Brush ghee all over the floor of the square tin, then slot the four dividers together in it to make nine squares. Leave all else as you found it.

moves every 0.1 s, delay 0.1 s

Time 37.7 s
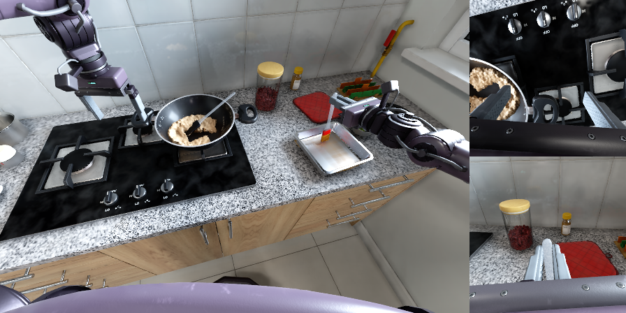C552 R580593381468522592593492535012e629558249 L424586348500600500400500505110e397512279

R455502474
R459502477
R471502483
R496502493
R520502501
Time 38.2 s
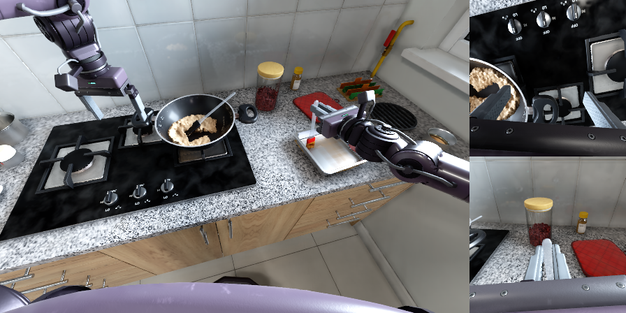C552 R562594371468523592594491534012e630559248 L424586348500600500400500505110e398512279

R540502506
R549503509
R545503508
R533503505
R508502497
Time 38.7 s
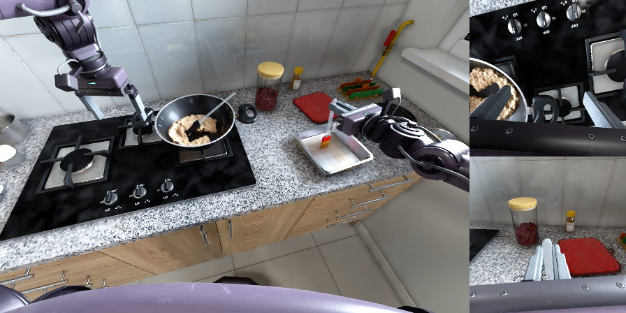C552 R579594375467523592593493535012e631557243 L424586349500600500400500505110e398512279

R484502488
R465502479
R456502474
R460502477
R472502483
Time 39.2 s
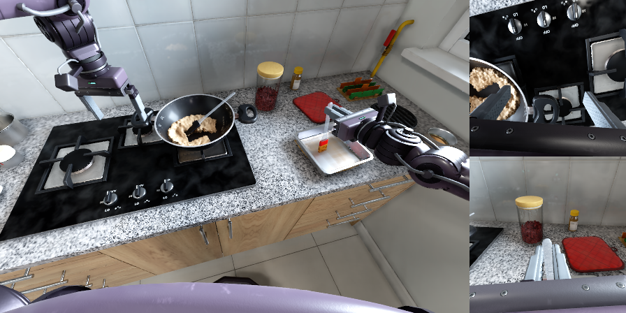C552 R570594368468523592593491534012e631557241 L424586348500600500400500505110e398512279

R495502493
R519503501
R540503507
R549503509
R545502508
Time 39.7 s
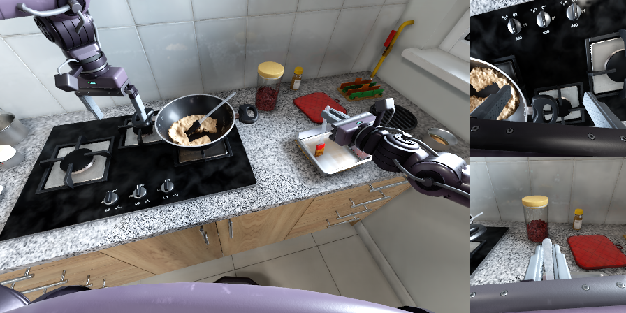C552 R572594366468523592593493535012e632556238 L424587349500600500400500505110e398512279

R533502505
R508502497
R484502488
R465502479
R456502474
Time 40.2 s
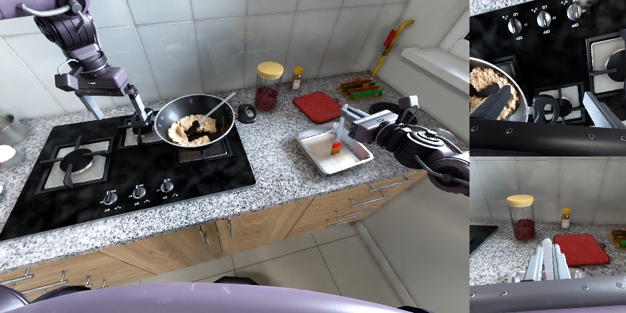C552 R582594366468523592593492535012e631555235 L424587348500600500400500505110e397512279

R459502477
R471502483
R495502493
R519502502
R540502507
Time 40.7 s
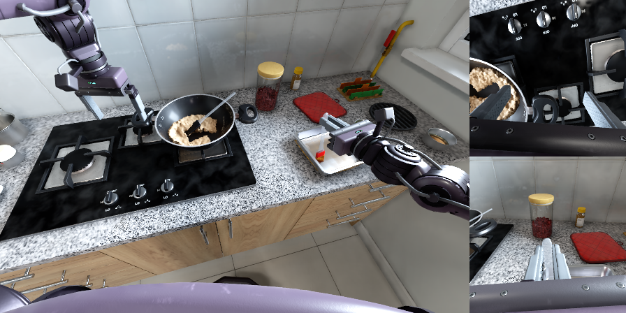C552 R567594358468523592593492535012e632555234 L424587349500600500400500505110e398512279

R550502509
R545502507
R532502504
R507502497
R484502488
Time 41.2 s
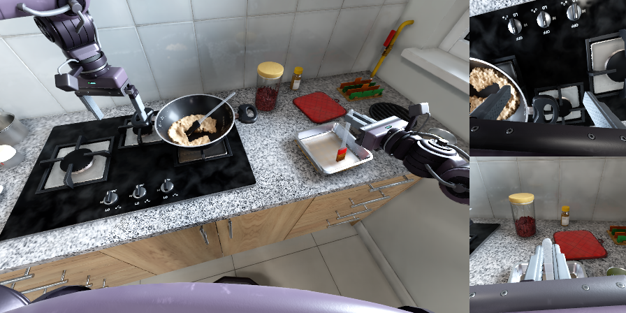C552 R587594362467523592593493535012e632553230 L424586349500600500400500505110e397512279

R465502480
R456502475
R460501477
R471501483
R495501493
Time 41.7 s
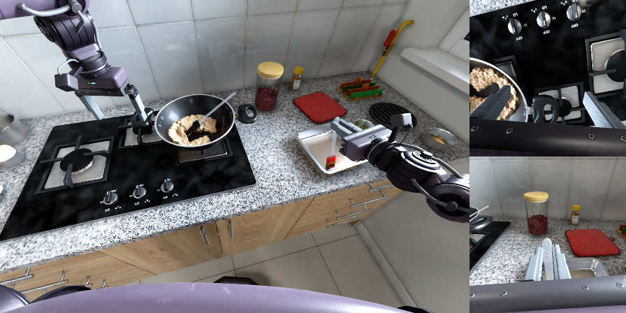C552 R571595353468523592593491534012e632552228 L424586349500600500400500505110e398512279

R519502502
R539502507
R550502509
R545501508
R532502504
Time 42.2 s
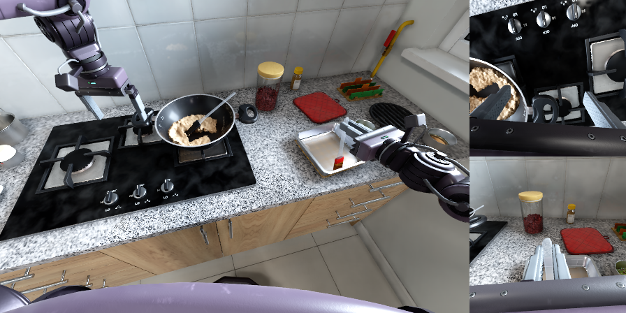C552 R585595355467522592593493535013e632550224 L424587349500600500400500505110e398512279

R508502496
R485502487
R465502479
R455502474
R460502477
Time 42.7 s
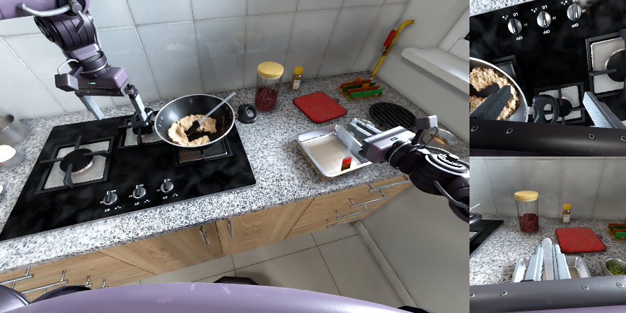C552 R582595351468522592593491535013e631548222 L424587349500600500400500505110e397512279

R472501483
R495502494
R518502503
R538502510
R548502513
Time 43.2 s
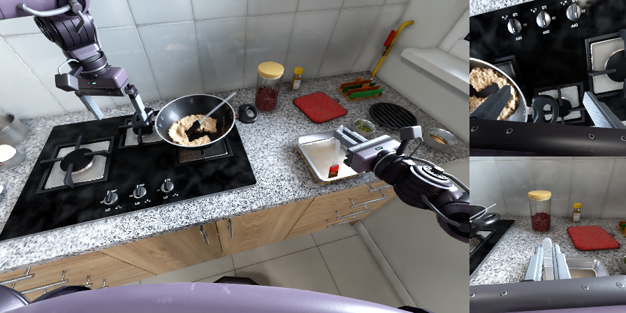C552 R577595346467523592593493535012e631547221 L424587349500600500400500505110e398512279

R544502512
R531502508
R506502499
R482501491
R462502484
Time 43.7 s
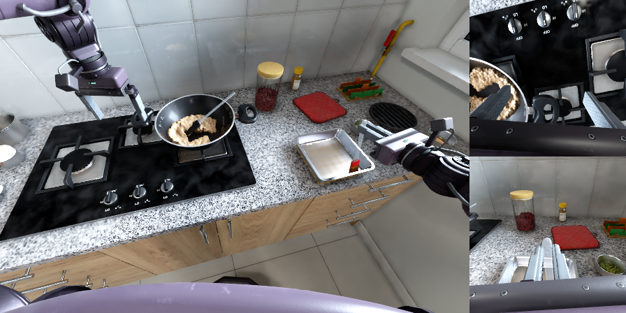C552 R590595350468522592593492535012e631546220 L424587349500600500400500505110e397512279

R455502482
R469501487
R488501494
hold
hold
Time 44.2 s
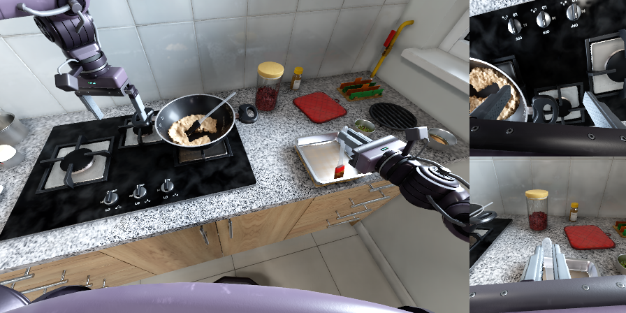C552 R576595345468523592593491535012e631546221 L424587349500600500400500505110e398512279

R501501498500500501500
R509499496504502504500
R519497493507504507500
R529497492509504509500
R535497492509505510500
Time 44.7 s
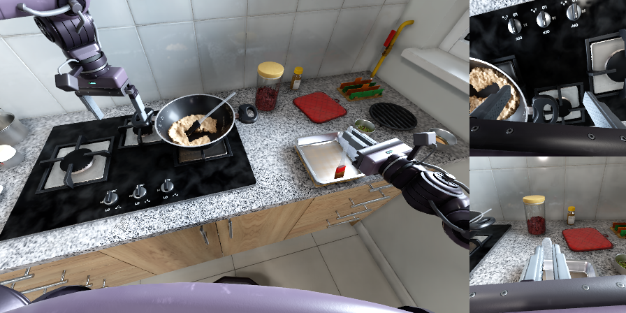C552 R580595344469516594595496532012e631546220 L424587349500600500400500505110e398512279

R540499494508505509500
R542502496507505507500
R540503498505503505500
R535505501502501503500
R528505505
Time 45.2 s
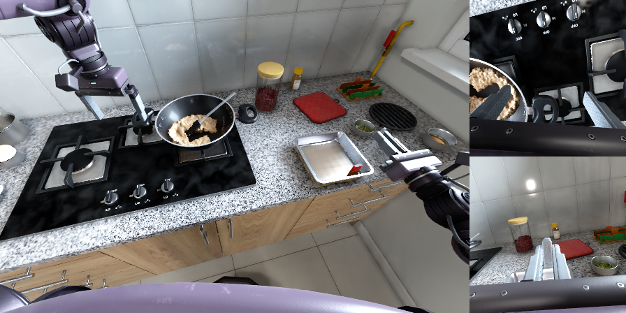C552 R600593342475497597596508525012e631546220 L424587349500600500400500505110e398512280

R522505508499500499500
R518505510499499498500
R516504511499498497500
R512503508
R507503503500499498500
